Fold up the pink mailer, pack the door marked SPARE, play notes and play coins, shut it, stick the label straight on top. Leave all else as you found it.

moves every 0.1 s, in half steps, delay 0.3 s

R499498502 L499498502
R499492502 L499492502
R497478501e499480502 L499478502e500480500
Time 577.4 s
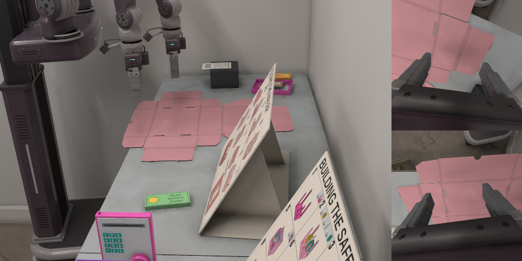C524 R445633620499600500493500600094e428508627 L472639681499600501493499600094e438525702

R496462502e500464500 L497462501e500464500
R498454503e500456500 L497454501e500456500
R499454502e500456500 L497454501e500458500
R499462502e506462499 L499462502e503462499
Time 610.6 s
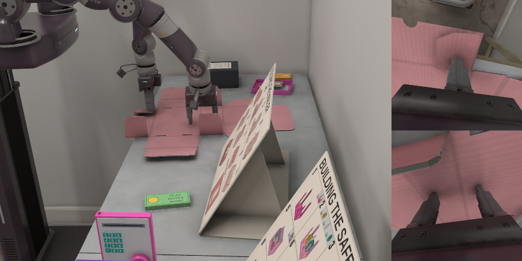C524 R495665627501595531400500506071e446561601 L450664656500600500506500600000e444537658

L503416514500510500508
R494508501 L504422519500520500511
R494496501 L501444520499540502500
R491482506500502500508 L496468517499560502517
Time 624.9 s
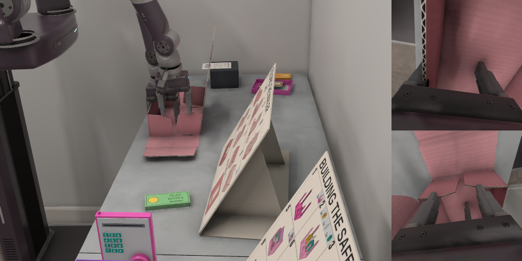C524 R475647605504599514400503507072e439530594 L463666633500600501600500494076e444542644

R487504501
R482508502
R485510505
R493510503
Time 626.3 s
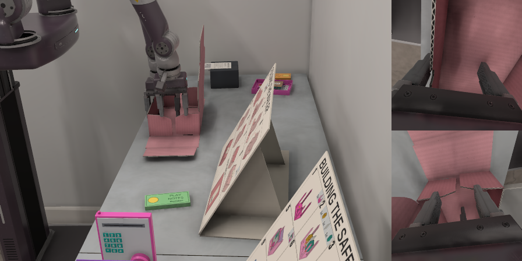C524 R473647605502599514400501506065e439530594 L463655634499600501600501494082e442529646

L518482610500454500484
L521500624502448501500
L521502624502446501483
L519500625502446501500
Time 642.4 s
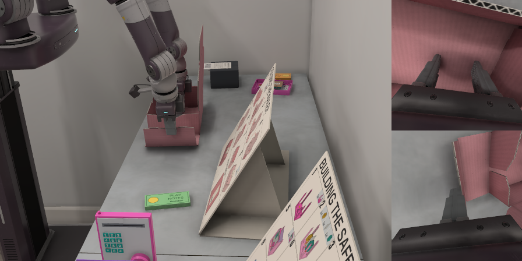C524 R473647578503595530506469595000e438531571 L476666645499600500506500600060e449545655

R503478528486500500500
R500490512
R501498503
hold
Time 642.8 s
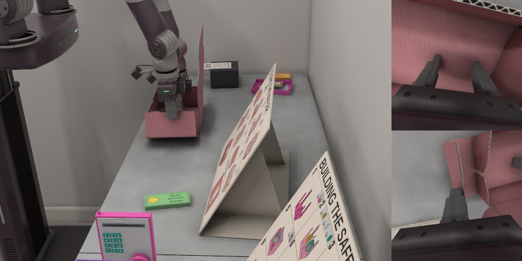C524 R473640587502599516506484599000e437523582 L476666645499600500506500600060e449545655

hold
R502488523499500502500
R502478544497500501514
R503478554
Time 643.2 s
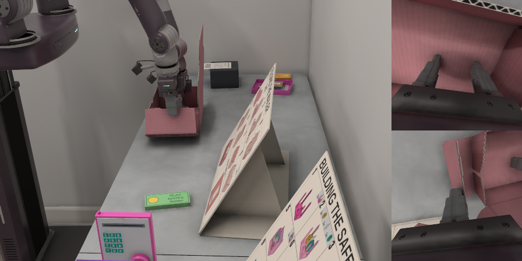C524 R474639588501599516506484599000e437523582 L476666645499600500506500600060e449545655

R501484556502500501540
R501500553507500500537
R501516549511500498530
R502534540513498499500 L499506502
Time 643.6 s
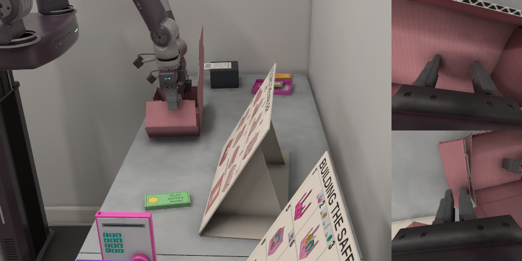C524 R474635598501599515506485599044e437519589 L476666645499600500506500600060e449545655

R502546530513498499504 L499504502
R501552524
R500552519500500500497
R498538513487500501500
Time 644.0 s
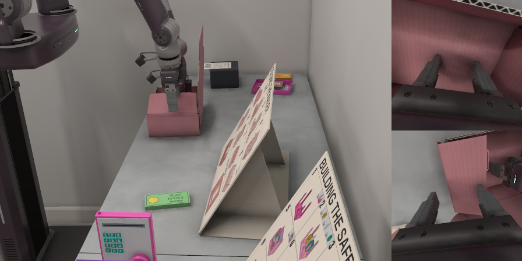C524 R475640606501598522505478597078e439526592 L476666645499600500506500600060e449544655

R498522511476500501489
R499512509471500500500
R498510506471500497494
R501514503482502488500
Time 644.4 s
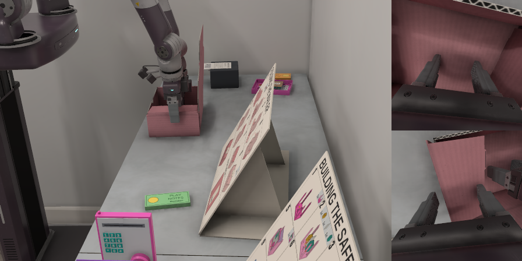C524 R475650609501598518506482598064e441532597 L476666645499600500506500600060e449544655

R501522503497502476496
R499526497504500472500
R499524494504500469494
R499520494504502469500
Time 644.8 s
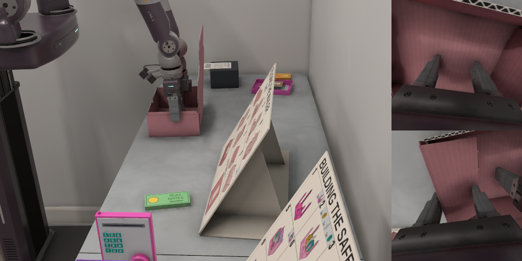C524 R475652610507600502506498600055e441532603 L476666645499600500506500600060e449544655

R499518494505502470493
R498516492506502468500
R498512489504502469490
R495508485493502474500
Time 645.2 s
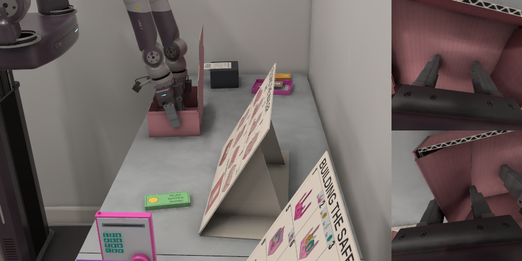C524 R475657609529596505506493600043e439536602 L476666645499600500506500600061e449544655

R494506484484502480490
R494506484482502491491
R496506488487502498490
R497504491492502502482
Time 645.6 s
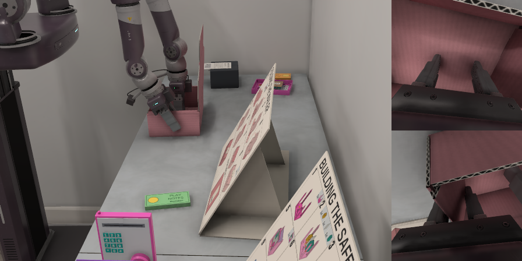C524 R475659607548587504505492600027e438540604 L476666645499600500506500600061e449544655

hold
R498500496
hold
R498498496497498501500
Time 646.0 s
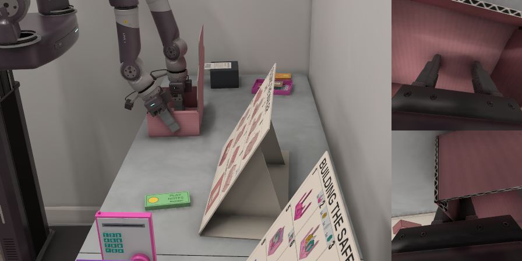C524 R475660606551586498506499600016e438541605 L476666645499600500506500600061e449544655

R498498496496498499500
R498496496494498501500
hold
R497496498 L496504502
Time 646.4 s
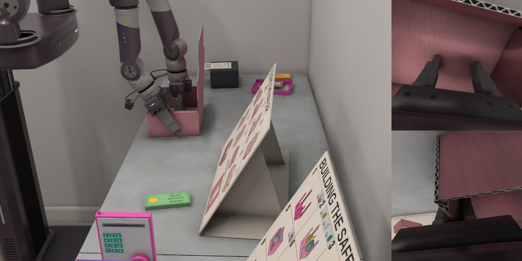C524 R475660605551586497506500600014e438541605 L476666645499600500506500600061e449544655

hold
hold
hold
R498502499497500501507
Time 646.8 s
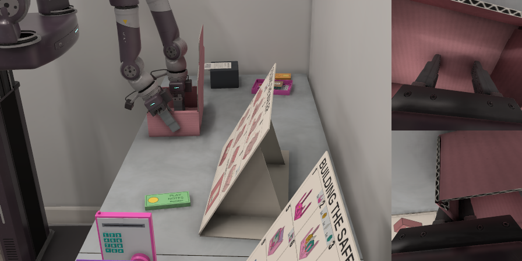C524 R475660605551586496506501600013e438541606 L476666645499600500506500600061e449544655

R497506501497502501500
R498510499
R498514499494500501500
R498518499
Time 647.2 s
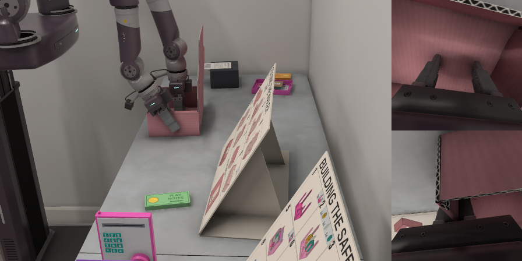C524 R475660605550586495506501600014e438541606 L476666645500600500506500600060e449544655

R498520499494500501507
R498520499493500500500
R498520499493500500500
R500520500494500498500
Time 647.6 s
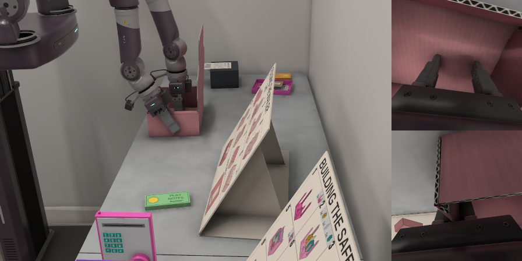C524 R475661605550586495506502600015e438542606 L476666645500600500506500600060e449545655

R500520500494500498500
hold
R500518500495500497500
hold
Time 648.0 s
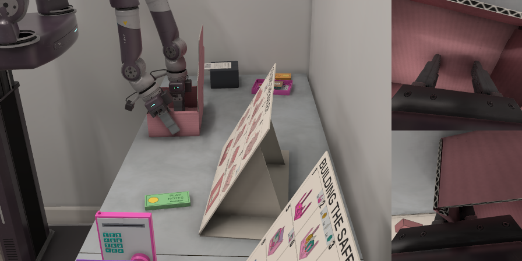C524 R474661605549587493507505600015e438542607 L476666645500600500506500600061e449545655

hold
R501516503495500497509
hold
hold
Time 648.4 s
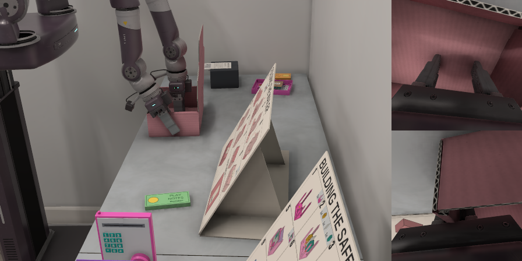C524 R474662605548587492507505600016e438543607 L476666645500600500506500600061e449545655

R502516501496500495500
hold
hold
hold
R502504504504500493514
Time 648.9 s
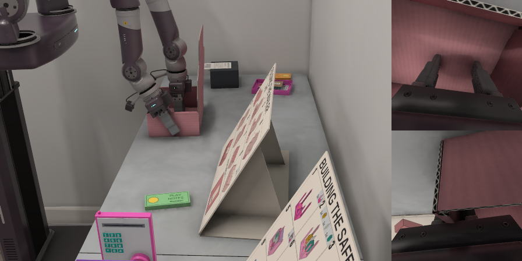C524 R474662605548587492506506600016e438543607 L476666645500600500506500600061e449545655

R501492506513500494520
R502474504522502495500
R502458501527500499500
R498452499516498513500
R498452499501498527500
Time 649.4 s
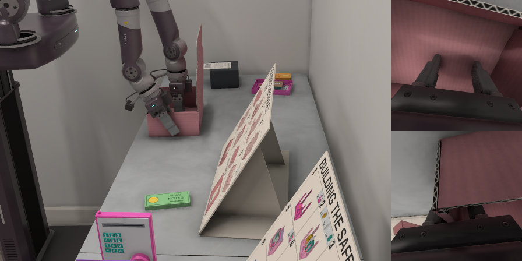C524 R474661605548587498506498600036e438540604 L476666645499600500506500600061e449544655

R502450501493498536500
R500448500491498542500
R500446500492498545500
R500450500493498543500
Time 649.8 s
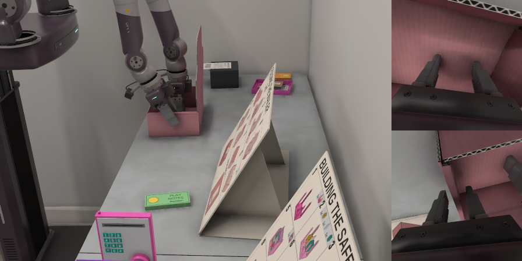C524 R474651605537593506507491599036e437528600 L476666645500600500506500600061e449544655

R500468500496498528500
hold
hold
R497498501
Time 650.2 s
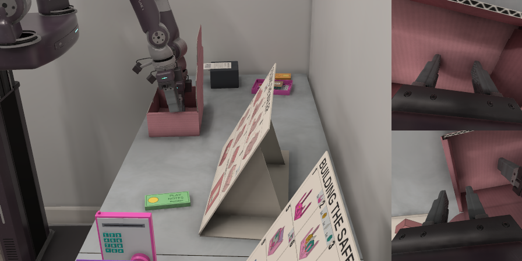C524 R475641605508600501507498600036e437522600 L476666645500600500506500600061e449544655

R496496499500498500496 L497500501
R492492490501488503500 L497488501
R489486481503476507495 L496468502500500500489
R486482474502468508500 L495430504
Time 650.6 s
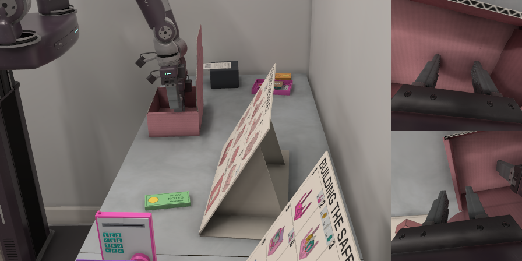C524 R475640605506600501506499600035e437521600 L476666645500600500506500600061e449544655

R484482473502468508496 L491402506500502500491
R483484475502468508500 L488390507
R483484475502468508495 L488396507
R483482475502468508500 L492434504
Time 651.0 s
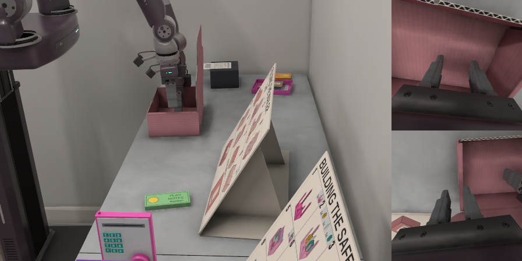C524 R473637601500600503488497599023e437519595 L475655645500600500506500600040e447531656

R484482473502470508496
R486484474502470508500 L500498500
R486484474502468508496 L500500500500500500500
R484484473502468508500
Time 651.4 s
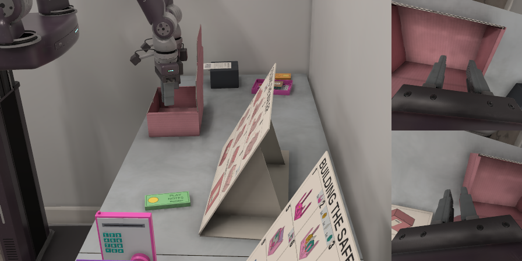C524 R469634595494600504465494593014e436517591 L474638646500600500507500600040e443519658

R482482473502470508500
R483482475503470507500
R486482474501468506491
R484482473500468507500
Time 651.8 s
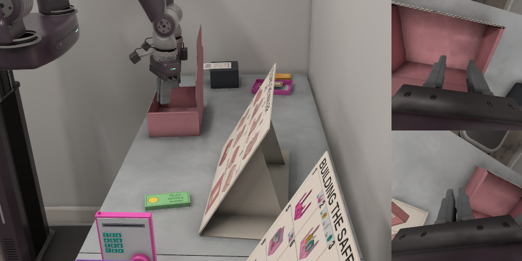C524 R467630589487599504444489582010e435515587 L474638646500600500507500600040e443519658

R485484476502470508500
R491490485501482506500
R496496495
hold
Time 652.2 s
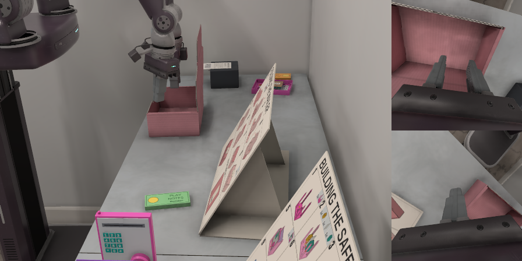C524 R463626583480598502425484564000e434513585 L474638646500600500507500600040e443519658

hold
hold
hold
L498498503
hold
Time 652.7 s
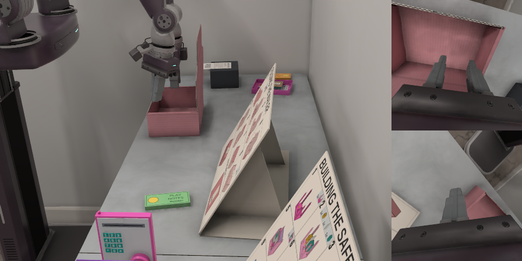C524 R463626582479598501424483563000e434513584 L474638646500600500507500600040e443519658

hold
L497498501
hold
R497498501
R496498499 L497498501
R494498498 L494498498 B502501500
R492498497 L491498499 B503502500
R492498497 L491500499 B504503500
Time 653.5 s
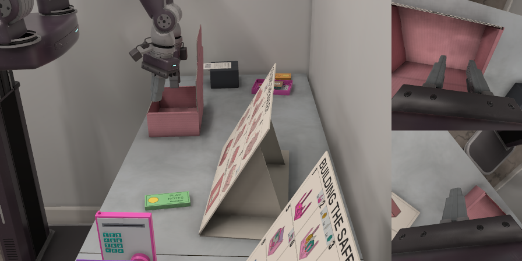C524 R463626582479598501424483563000e434513584 L474638647500600500507500600040e443519658

R489498498 L488500497 B505503500
R483498496 L484498495 B507503500
R481500492 L483498493 B507504500
R481500492 L482498491 B508505500
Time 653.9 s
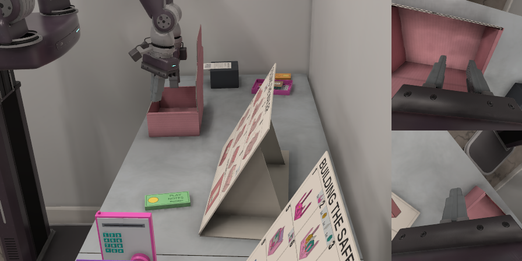C524 R463626582479598501424483563000e435512585 L474638647500600500507500600040e444518658

R478498493 L479498491 B509506500
R478496490 L477498492 B511506500
R476498489 L475500491 B511506500
R473498490 L474498488 B512507500
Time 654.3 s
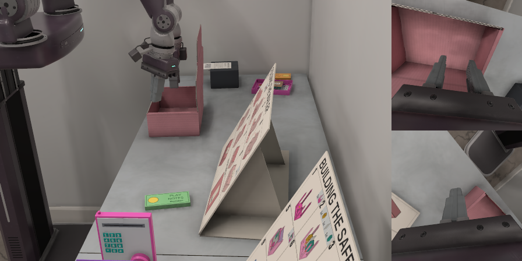C524 R463626582479598501424483563000e437511585 L474638646500600500507500600040e446517658

R472498489 L472498489 B512508500
R472498489 L472498489 B513508500
R471498490 L470500487 B514508500
R470498487 L470498487 B514508500
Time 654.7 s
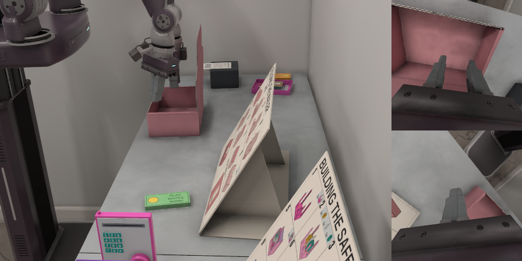C524 R463626582479598502424483563000e440509586 L474638647500600500507500600040e449516658

R469500485 L470498487 B514508500
R467498485 L468500486 B515509501
R468498486 L467500485 B515509501
R469498489 L468498486 B514509500
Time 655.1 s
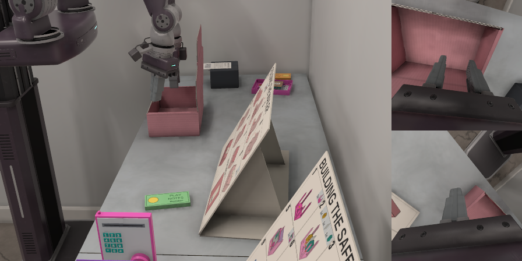C524 R463626582479598502424483563000e444507587 L474638647500600500507500600040e453515658

R470498487 L468498486 B514508500
R468498486 L467498488 B514508500
R468498486 L468498486 B514508500
R470498487 L472500489 B514508500
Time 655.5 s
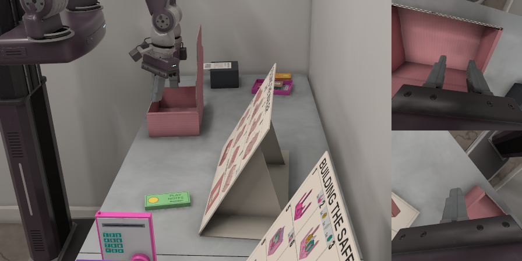C524 R463626583479598502424483563000e448505588 L474638647500600500507500600040e456514658

R472498489 L472500489 B514508500
R473498490 L473498490 B513508500
R473498490 L473498490 B512507500
R475498491 L473498490 B511506500
